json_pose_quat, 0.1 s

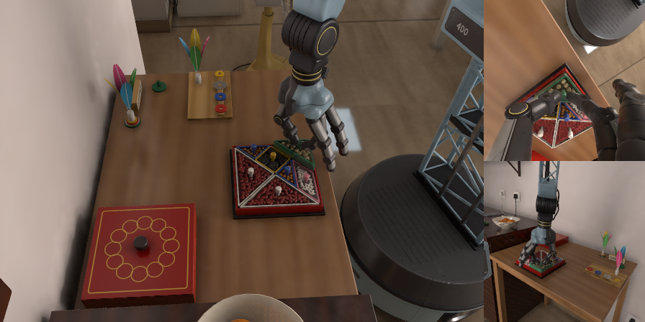R 549 -42 72, -1 7 -100, -56 83 7, 6, tips 0 -17 175, 30 96 176, 0 12 178, -30 95 176. Base. Camera 924 576 818, -23 -61 -76, -94 34 0
{"arm": {"position": [0.549, -0.042, 0.072], "rotation": [0.004, -0.292, 0.956, 0.036], "gripper": 0.006, "thumb": [0.000, -0.017, 0.175], "index": [0.030, 0.096, 0.176], "middle": [0.000, 0.012, 0.178], "ring": [-0.030, 0.095, 0.176]}, "base": [0.000, 0.000, 0.000]}

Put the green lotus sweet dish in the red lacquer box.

{"arm": {"position": [0.550, -0.041, 0.060], "rotation": [0.004, -0.291, 0.956, 0.036], "gripper": 0.000, "thumb": [0.000, -0.005, 0.170], "middle": [0.000, -0.007, 0.169], "ring": [-0.030, 0.095, 0.177]}}
